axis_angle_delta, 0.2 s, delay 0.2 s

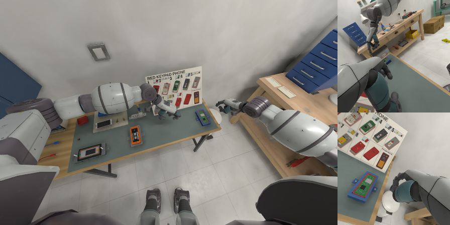R 561 -372 96, -1 0 -100, 98 18 -1, 0, tips 44 96 117, 40 136 149, 7 50 80. L 502 12 97, -9 -1 -100, -6 100 0, 27, tips 24 -25 133, 25 -91 135, 9 -55 93. Base. Head 2 56. Camera 110 2 759, 56 2 -83, 3 -100 0

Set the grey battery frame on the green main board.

right position: 0.0 0.0 0.0; gripper: 0.0; thumb: 0.0 0.0 0.0; index: 0.0 0.0 0.0; middle: 0.0 0.0 0.0
left position: 0.0 0.0 0.0; rotation: -0.91 -0.40 0.08 0.1; gripper: 2.8; thumb: 0.0 0.0 0.0; index: 0.0 0.0 0.0; middle: 0.0 0.0 -0.1
base: -1.0 3.1 0.9
head: -0.1 0.0
